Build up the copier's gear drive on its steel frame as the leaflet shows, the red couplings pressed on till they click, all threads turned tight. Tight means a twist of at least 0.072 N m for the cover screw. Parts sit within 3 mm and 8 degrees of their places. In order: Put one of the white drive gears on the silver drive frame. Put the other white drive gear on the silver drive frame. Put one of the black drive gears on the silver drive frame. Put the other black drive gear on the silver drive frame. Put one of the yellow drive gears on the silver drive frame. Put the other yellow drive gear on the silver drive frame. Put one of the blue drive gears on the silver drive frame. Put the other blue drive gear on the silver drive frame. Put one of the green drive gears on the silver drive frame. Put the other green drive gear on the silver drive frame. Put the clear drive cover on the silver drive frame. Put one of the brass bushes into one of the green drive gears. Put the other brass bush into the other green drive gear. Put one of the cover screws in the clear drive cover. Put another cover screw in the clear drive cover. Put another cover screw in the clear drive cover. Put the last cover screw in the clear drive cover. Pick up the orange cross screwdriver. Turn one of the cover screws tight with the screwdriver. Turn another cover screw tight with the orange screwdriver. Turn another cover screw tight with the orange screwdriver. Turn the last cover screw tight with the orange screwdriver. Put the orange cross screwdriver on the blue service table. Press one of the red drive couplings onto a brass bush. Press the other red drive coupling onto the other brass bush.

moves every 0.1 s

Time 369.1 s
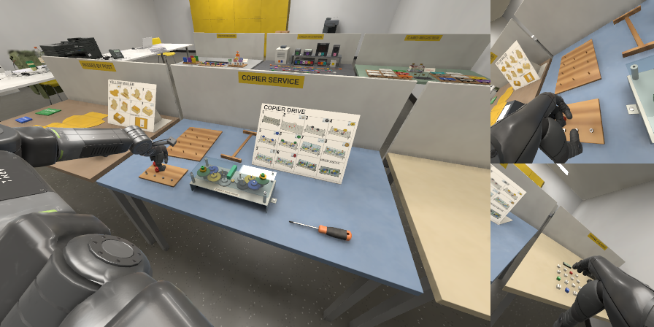C540 R636595247524591535551457575096t515488623i521606624m504606625r487607622l472604602e591588141 L404627401499600498515498401011t517471606i518435608m506457574r490460566l478461559e385543311 E537538

L452510519501492500500
L453510519501492500500
L453509518501492500500
L455509517501492500500
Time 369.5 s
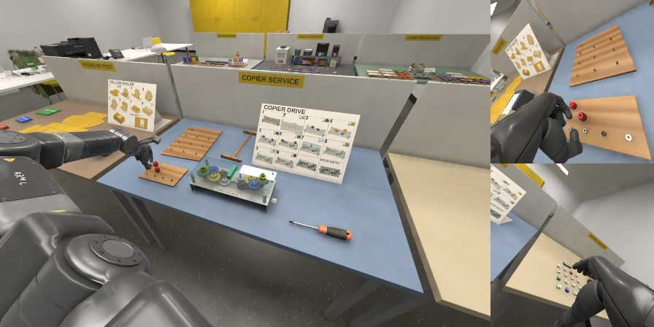C540 R636595247524591535551458575096t515488623i521606624m504606625r487607622l472604602e591588141 L384631409500600499526499403011t517471606i518435608m506457574r490460566l478461559e386550315 E537538

L464509514501494500500
L476509510501496501500
L488508505
L497506502500499501500
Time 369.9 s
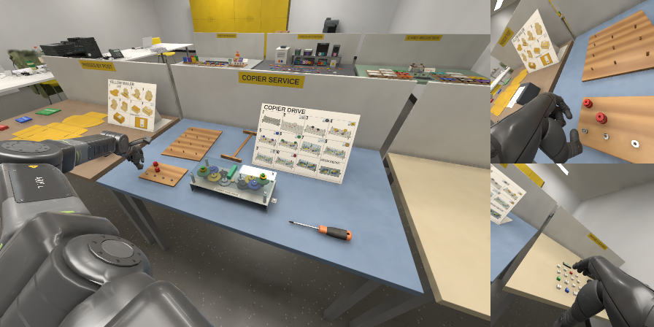C540 R636595247524591535551458575096t515488623i521606624m504606625r487607622l472604602e591588141 L373635413500600500532500405011t517471606i518435608m506457574r490460566l478461559e389557318 E537538

L501503500
L502501500
hold
hold
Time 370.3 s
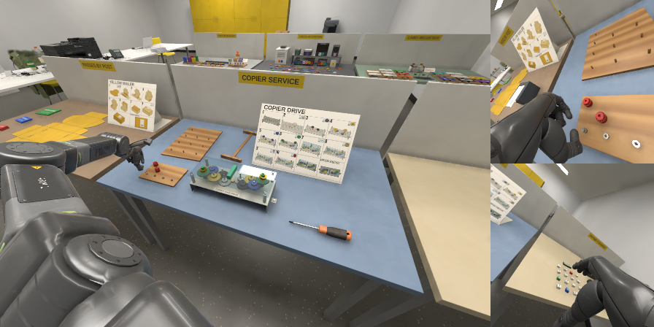C540 R636595247524591535551458575096t515488623i521606624m504606625r487607622l472604602e591588141 L373637413500600500532500405011t517471606i518435608m506457574r490460566l478461559e389558318 E537538

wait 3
L501498501
hold
L502498500
hold
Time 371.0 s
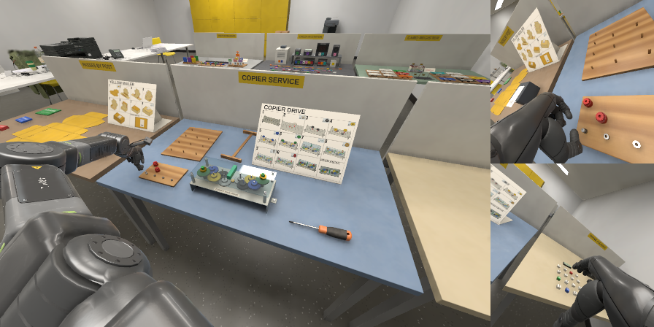C540 R636595247524591535551458575096t515488623i521606624m504606625r487607622l472604602e591588141 L373636413500600500532500405011t517471606i518435608m506457574r490460566l478461559e389558318 E537538

hold
hold
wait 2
L501509500
L501519500501500500500
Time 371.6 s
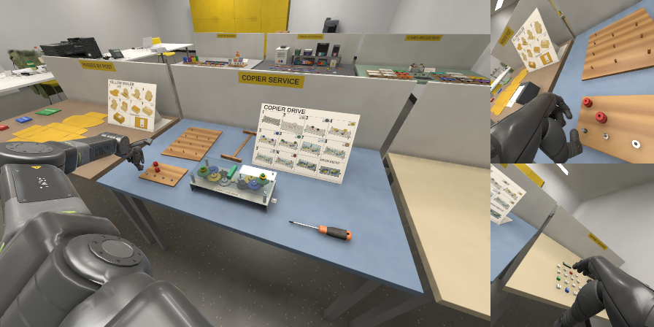C540 R636595247524591535551457575096t515488623i521606624m504606625r487607622l472604602e591588141 L373637413500600500532500405011t517471606i518435608m506457574r490460566l478461559e389558319 E537538

L502522500
L502516500
L501510500
L501506500
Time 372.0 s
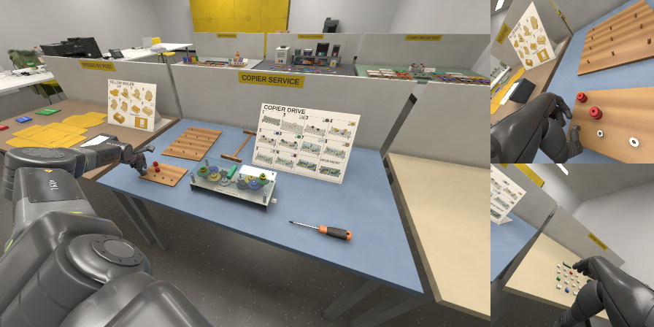C540 R636595247524591535551458575096t515488623i521606624m504606625r487607622l472604602e591588141 L373645413500600500532500405011t517471606i518435608m506457574r490460566l478461559e391562320 E537538

L501503500
hold
hold
Lt500497500i500504499
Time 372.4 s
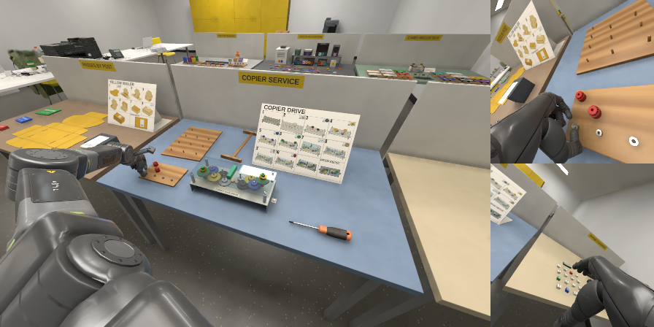C540 R636595247524591535551458575096t515488623i521606624m504606625r487607622l472604602e591588141 L373646413500600500532500405011t517471606i518435608m506457574r490460566l478461559e391563320 E537538

Lt500495500i500506500
Li501505500
Lt500497500i501505500
Li501506500
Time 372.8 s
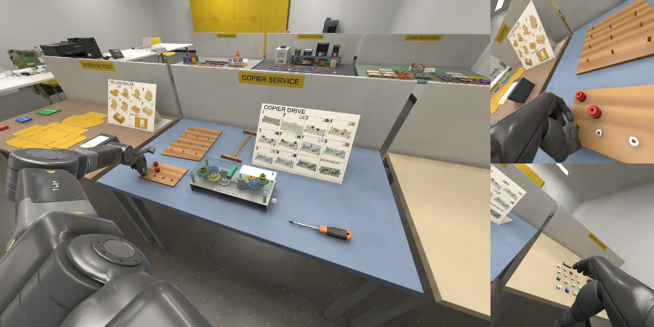C540 R636595247524591535551458575096t515488623i521606624m504606625r487607622l472604602e591588141 L373646413500600500532500405002t517466607i519442608m506457574r490460566l478461559e391563320 E537538

Lt500498500i500505500
Lt500498500i500505500
Lt500497500i500505499
Lt500501499i500501499
